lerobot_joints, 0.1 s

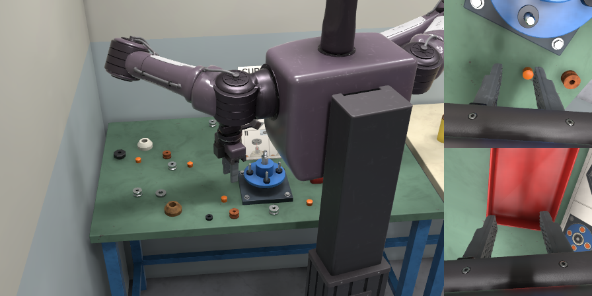R joints 106 55 -125 139 -69 -10 -103, 294 -198 112, 0 0 -100, 100 5 0, 51. L joints 99 45 -125 132 -64 -14 -88, 304 166 76, 0 0 -100, -99 -16 0, 37. Torso joints 801. Base. Camera -929 546 1047, 79 -23 -56, -29 -96 -2
{"right_j1.pos": 105.8, "right_j2.pos": 54.8, "right_j3.pos": -124.6, "right_j4.pos": 138.9, "right_j5.pos": -68.8, "right_j6.pos": -9.9, "right_j7.pos": -103.3, "right_grip.pos": 46, "left_j1.pos": 98.9, "left_j2.pos": 44.5, "left_j3.pos": -124.9, "left_j4.pos": 132.1, "left_j5.pos": -64.0, "left_j6.pos": -13.7, "left_j7.pos": -88.3, "left_grip.pos": 34, "t1.pos": 800.5, "forward.pos": 0.0, "left.pos": 0.0, "turn_left.pos": 0.0}

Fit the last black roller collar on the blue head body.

{"right_j1.pos": 105.5, "right_j2.pos": 54.8, "right_j3.pos": -124.8, "right_j4.pos": 138.7, "right_j5.pos": -68.5, "right_j6.pos": -10.3, "right_j7.pos": -103.4, "right_grip.pos": 46, "left_j1.pos": 94.2, "left_j2.pos": 56.2, "left_j3.pos": -124.7, "left_j4.pos": 136.1, "left_j5.pos": -65.7, "left_j6.pos": -20.1, "left_j7.pos": -87.0, "left_grip.pos": 34, "t1.pos": 803.0, "forward.pos": -0.1, "left.pos": 0.1, "turn_left.pos": 0.0}
